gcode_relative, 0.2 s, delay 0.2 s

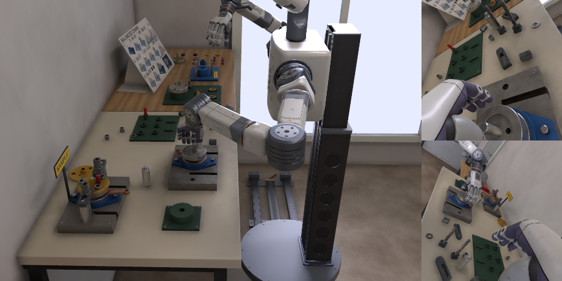R 315 -324 281, 10 29 -95, 33 89 30, 96, tips 15 -12 123, 21 106 124, 4 106 125, -13 107 122, -28 104 102. L 391 236 89, 0 -1 -100, -33 94 -1, 93, tips 15 7 124, 21 -100 125, 4 -101 125, -12 -101 122, -28 -100 104. Camera 279 1551 842, 4 -88 -48, -100 -4 -1

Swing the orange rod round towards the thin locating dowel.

T2 G91 G1 X-0.3 Y0.1 Z8.4 A0.0 B0.0 C0.0 S92.5
